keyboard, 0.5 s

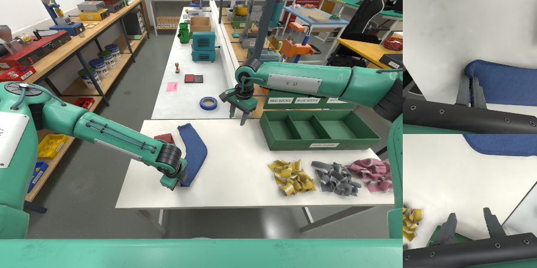R 154 456 485, 0 100 0, -64 0 77, 50. L -95 616 273, 4 100 8, 44 -9 89, 4. Base. Head 0 49. Camera 632, 0 75 66, 100 0 0

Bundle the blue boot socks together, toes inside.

L> r6 w2 k1 j1 z2
